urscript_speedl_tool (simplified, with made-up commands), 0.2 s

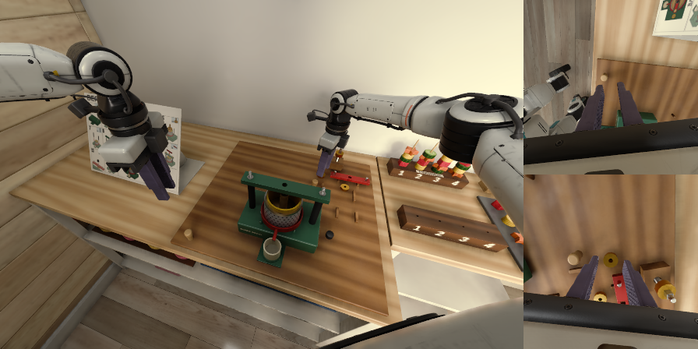R 232 494 525, 0 100 0, 60 0 80, 45. L -227 344 295, 0 100 0, 5 0 100, 25. Base. Head -14 45. Camera 549, 0 71 71, 100 0 0

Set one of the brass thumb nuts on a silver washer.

right: speedl(in_tool([0.002, 0.001, 0.002, 0.00, 0.00, 0.00]), a=5)
right: rq_move(164)
left: speedl(in_tool([0.000, 0.000, 0.000, 0.00, 0.00, 0.00]), a=5)
left: rq_move(204)
set_base([0.000, 0.000, 0.00])
set_head([0.00, 0.00])
